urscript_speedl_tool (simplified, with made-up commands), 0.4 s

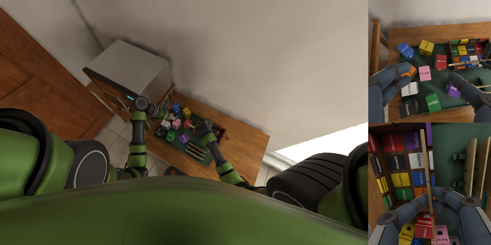R 144 868 316, 2 100 4, -51 5 -86, 0, tips 0 -8 144, 12 8 146, -12 8 146. L -77 722 387, 40 81 44, 74 0 -67, 58, tips 0 38 146, 12 -37 146, -12 -37 146. Base. Head 5 66. Camera 1017, 0 91 41, 100 0 0

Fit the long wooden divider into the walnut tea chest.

right: speedl(in_tool([0.084, -0.109, 0.074, -0.25, 0.01, 0.01]), a=5)
right: rq_move(255)
right: set_thumb([0.000, 0.000, 0.000])
right: set_index([0.000, 0.000, 0.000])
right: set_middle([0.000, 0.000, 0.000])
left: speedl(in_tool([0.000, 0.000, 0.001, 0.00, 0.00, 0.00]), a=5)
left: rq_move(138)
left: set_thumb([0.000, 0.000, 0.000])
left: set_index([0.000, 0.000, 0.000])
left: set_middle([0.000, 0.000, 0.000])
set_base([0.000, 0.000, 0.000])
set_head([0.00, 0.00])
